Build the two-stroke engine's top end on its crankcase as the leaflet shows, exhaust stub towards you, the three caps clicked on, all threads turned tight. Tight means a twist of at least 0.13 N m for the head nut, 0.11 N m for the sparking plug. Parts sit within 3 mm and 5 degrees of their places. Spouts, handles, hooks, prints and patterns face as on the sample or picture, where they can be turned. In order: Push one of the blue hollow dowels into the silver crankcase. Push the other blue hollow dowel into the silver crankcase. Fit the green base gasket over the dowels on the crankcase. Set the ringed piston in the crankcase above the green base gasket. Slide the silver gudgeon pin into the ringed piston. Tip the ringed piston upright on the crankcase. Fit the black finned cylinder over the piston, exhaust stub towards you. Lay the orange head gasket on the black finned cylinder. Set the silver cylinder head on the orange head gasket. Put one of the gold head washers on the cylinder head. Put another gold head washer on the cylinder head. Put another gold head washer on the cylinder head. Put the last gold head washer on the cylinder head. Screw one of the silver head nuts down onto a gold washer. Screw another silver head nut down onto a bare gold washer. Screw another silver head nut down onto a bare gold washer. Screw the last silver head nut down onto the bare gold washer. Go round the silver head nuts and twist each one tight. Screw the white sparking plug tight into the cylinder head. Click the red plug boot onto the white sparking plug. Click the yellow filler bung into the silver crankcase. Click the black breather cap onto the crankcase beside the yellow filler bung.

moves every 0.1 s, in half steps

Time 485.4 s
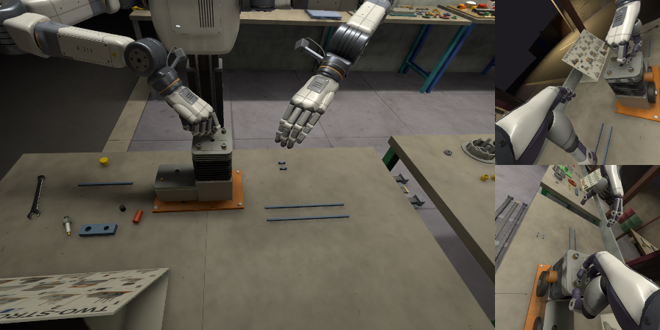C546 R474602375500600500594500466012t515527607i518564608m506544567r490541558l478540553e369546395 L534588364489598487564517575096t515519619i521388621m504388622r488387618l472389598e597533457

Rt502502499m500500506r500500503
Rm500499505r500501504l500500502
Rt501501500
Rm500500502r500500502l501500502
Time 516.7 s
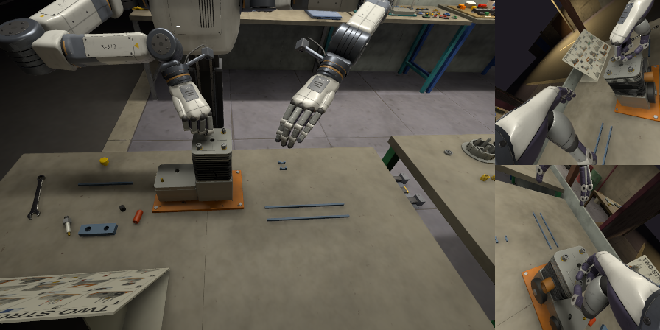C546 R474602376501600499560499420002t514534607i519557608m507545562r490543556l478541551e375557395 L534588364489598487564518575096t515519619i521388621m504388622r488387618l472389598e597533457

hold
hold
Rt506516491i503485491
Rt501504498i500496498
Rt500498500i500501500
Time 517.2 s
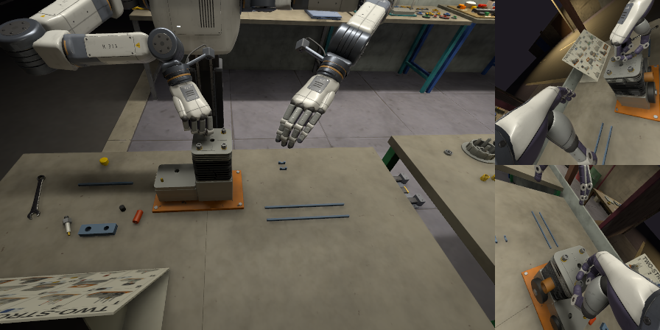C546 R474602376500600500560500420003t515534607i518557608m507545562r490543556l478541551e375557395 L534588364489598487564518575096t515519619i521388621m504388622r488387618l472389598e597533457

Rt500496500i500504500
Rt500494500i500508500m500500501r500500501l500500501
Rt501495500i499507500m500499505r500498503l500500503
Rt502499500i499503500m500498507r500497504l500499503
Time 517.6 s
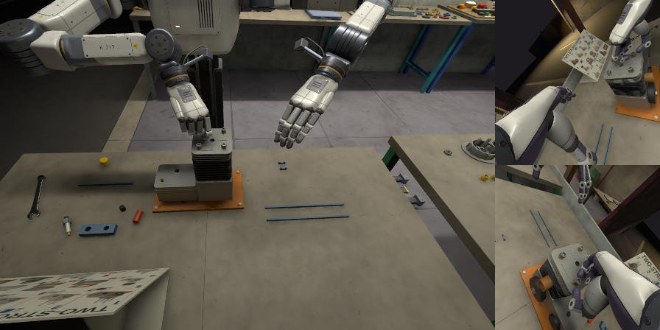C546 R473602375500600500559500419012t515527607i518565608m507544566r490542558l478541553e374557395 L533588364489598487564517575096t515519619i521388621m504388622r488387618l472389598e597533457

Rt502501499m500498508r500497504l501498505
Rm500500506r500499506l501499503
Rm499501504l500500503
Rt501501500l500500502
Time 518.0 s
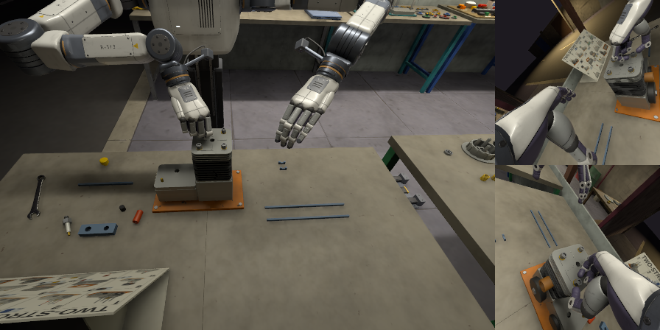C546 R473602375500600500559500419011t517529606i517565608m506544573r490540565l478540557e375557395 L534588364489598487564517575096t515519619i521388621m504388622r488387618l472389598e597533457

Rr500500502
Rm500500501r500500501
R500496500l501500501
R500482500e499482496
R500464500i500500499
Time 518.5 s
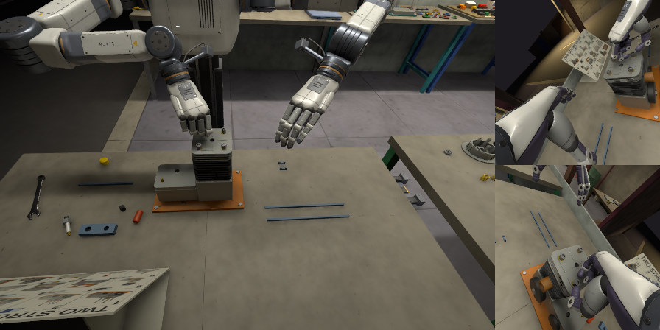C546 R473600375500600500559500420010t518530606i517565608m506544574r490540566l479540559e375556395 L534588364489598487564517575096t515519619i521388621m504388622r488387618l472389598e597533457

R500450500l500499501
R502450500
R500470500
hold
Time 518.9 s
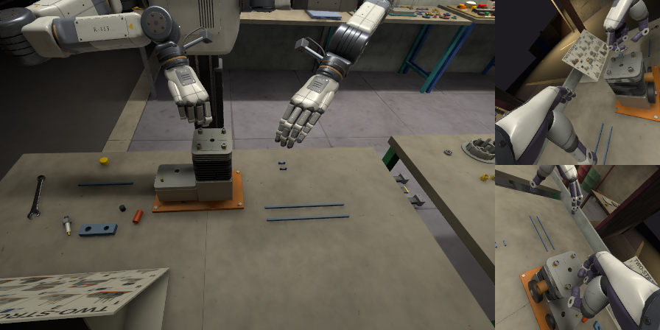C546 R473592375500600500559500420010t518530606i518565607m506544574r490540566l479539560e375551393 L534588364489598487564517575096t515519619i521388621m504388622r488387618l472389598e597533457

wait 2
R500500500i500500501
Rt501495506i499505508
Rt500483515i497519516
Rt501470517i497532515
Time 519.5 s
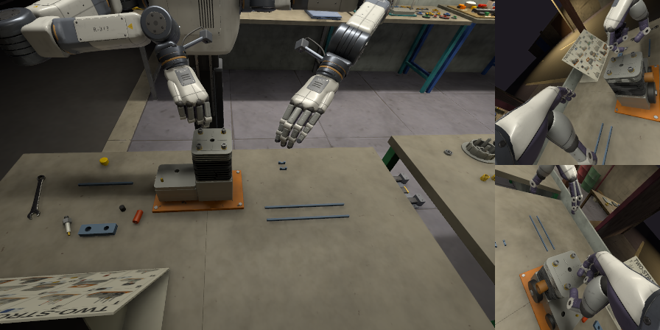C546 R473592375500600500559500419021t518523614i516574618m506544574r490540566l479539560e375551393 L534588364489598487564517575096t515519619i521388621m504388622r488387618l472389598e597533457

Rt497467510i499531506
Rt498476501i501518499
Rt497488498i501507498
hold
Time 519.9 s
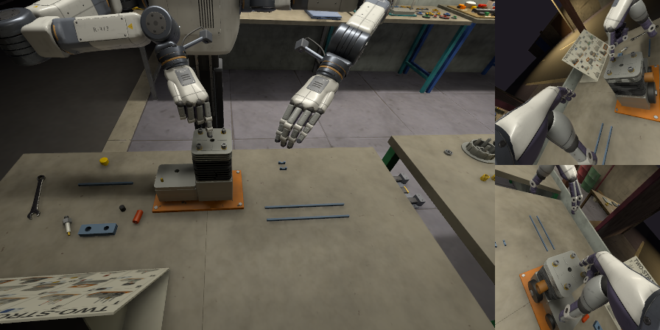C546 R473592375500600500559500420071t515489623i515605624m506544574r490540566l479539560e375551393 L534588364489598487564517575096t515519619i521388621m504388622r488387618l472389598e597533457

hold
hold
hold
R468486484501514504500t500504501i500492502
R435474468501530506500t500511501i500482502
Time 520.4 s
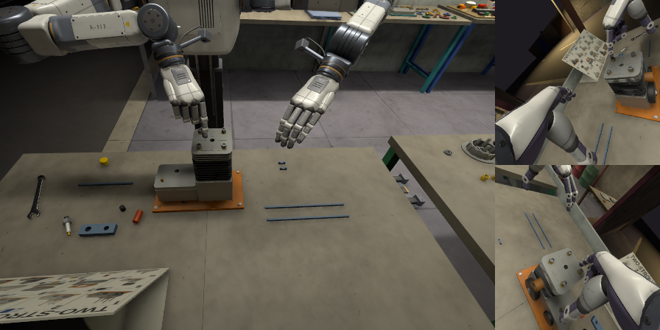C546 R469590373498600501554502416066t515491624i515600625m506544574r490540566l479539560e374550394 L534588364489598487564517575096t515519619i521388621m504388622r488387618l472389598e597533457

R420472461501538508500t500514501i500484501
R421482463502538509500t500513500i500489500e467476512
R423502463502538511500t500512500i500489500e469484513
R428524462502538511500t500512500i500488500e471496513
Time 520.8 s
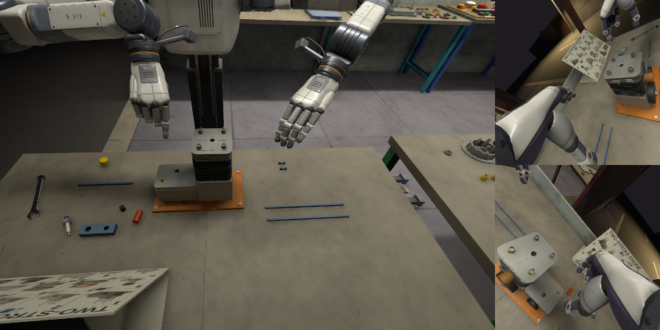C546 R452588365492600503528505404040t515508624i515581626m506544574r490540566l479539560e366546397 L534588364489598487564517575096t515519619i521388621m504388622r488387618l472389598e597533457

R431540465500538510500t500512500i500489500e477510512
R429550464500538510500t500511500i500488500
R429556466502538511500t500509500i500489500
R429556464502538511500t500509500i500494500
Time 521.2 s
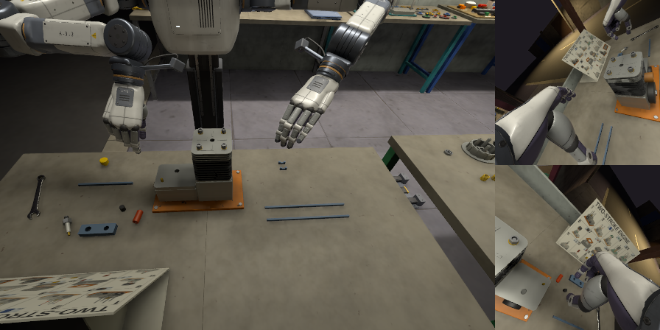C546 R437598358487599508500508400019t515521624i515567626m506544574r490540566l479539560e362549399 L534588364489598487564517575096t515519619i521388621m504388622r488387618l472389598e597533457

R429556464500538510500t500499500
R431554465501538508500t501509498i501488497m500500499r500501499l500500499
R431556465501538508500t500504500i500499500m500500501r500501500l501500500
R431556465502536511500m500500501e499516504
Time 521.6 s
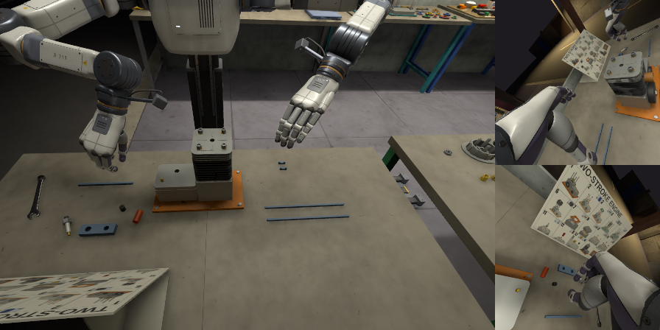C546 R422610351483598513472508404011t515527624i516562625m506544574r490541565l479539559e360554401 L534588364489598487564517575096t515519619i521388621m504388622r488387618l472389598e597533457

R429556466502536511500t500504499i500498499m501500500e502514502
R431554465500536510500t500501500i499502500m500500499e504514501
R431554467500538510500
R431554465500538510500
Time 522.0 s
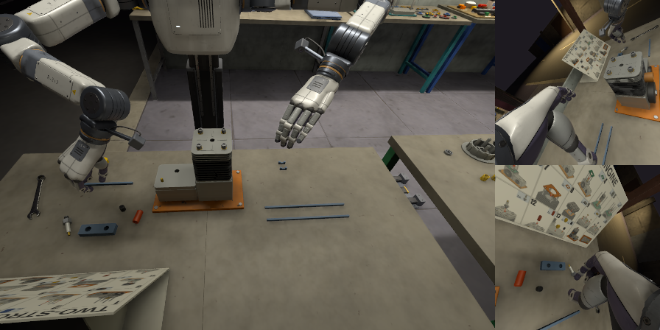C546 R408620344481596518449506414010t515529624i515564625m506544574r490541566l479539560e361558402 L534588364489598487564517575096t515519619i521388621m504388622r488387618l472389598e597533457

R431554465501536508500
R429554464501536508500
R429554464501538508500
R431556467500536510500
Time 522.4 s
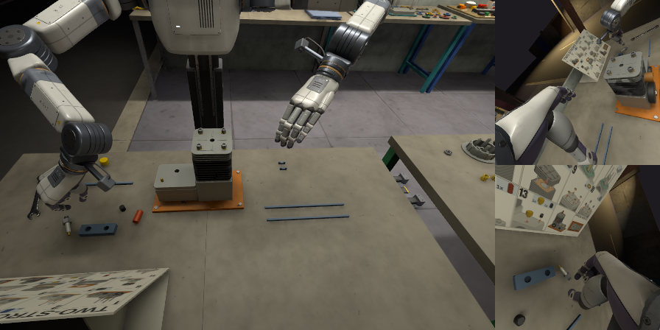C546 R393632337481595525427503431011t515528624i515565625m506544574r490541566l479539560e365563401 L534588364489598487564517575096t515519619i521388621m504388622r488387618l472389598e597533457

R444564473501530508500e539524489
R457566480501522506500
R478544488499512504500
R492518497
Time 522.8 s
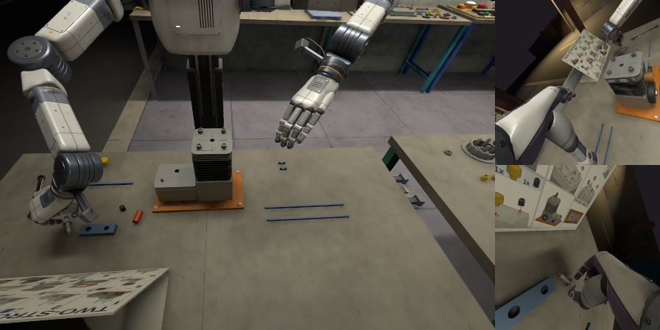C546 R384644333481594529417500445011t515528624i515565625m506544574r490541566l479539560e373568399 L534588364489598487564517575096t515519619i521388621m504388622r488387618l472389598e597533457

hold
hold
R491510492500498500500
R484520487500496500500
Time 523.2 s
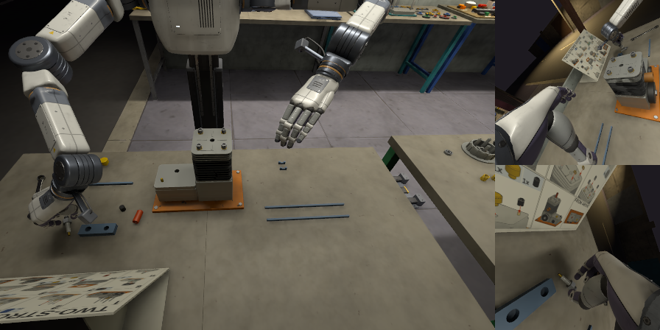C546 R383646332481594528417500444011t515528624i515565625m506544574r490541566l479539560e373569399 L534588364489598487564517575096t515519619i521388621m504388622r488387618l472389598e597533457

R486526489500496500500
R493524495
R498522498500498500500
R502518498
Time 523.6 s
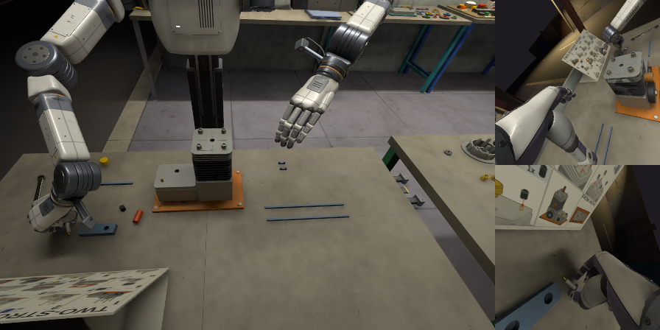C546 R381650331480594528418500443011t515528624i515565625m506544574r490541566l479539560e375571399 L534588364489598487564517575096t515519619i521388621m504388622r488387618l472389598e597533457

R500512500
hold
hold
hold
Rt500505500i500496500
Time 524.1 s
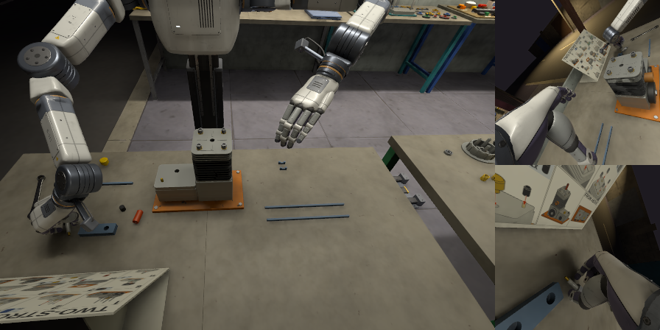C546 R381652331480594528418500442011t515528624i515565625m506544574r490541566l479539560e376572399 L534588364489598487564517575096t515519619i521388621m504388622r488387618l472389598e597533457

hold
Ri501495500
Rt500504500i501495500m500500501
Rt500504500i501495500
